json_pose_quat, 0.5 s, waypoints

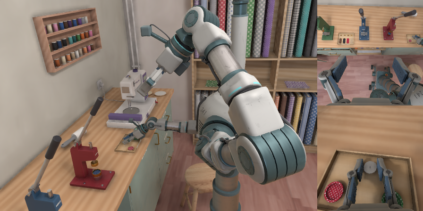R 663 -276 22, 80 25 -54, 30 -95 0, 31. L 203 307 644, 68 3 -73, 7 -100 2, 96. Base. Camera -69 895 881, 35 -84 -42, -93 -35 -7
{"right": {"position": [0.663, -0.276, 0.022], "rotation": [0.073, -0.868, -0.132, -0.473], "gripper": 0.031}, "left": {"position": [0.203, 0.307, 0.644], "rotation": [0.003, -0.930, -0.037, -0.366], "gripper": 0.096}, "base": [0.000, 0.000, 0.000]}

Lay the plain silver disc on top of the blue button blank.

{"right": {"position": [0.650, -0.270, 0.069], "rotation": [0.082, -0.868, -0.146, -0.468], "gripper": 0.027}}
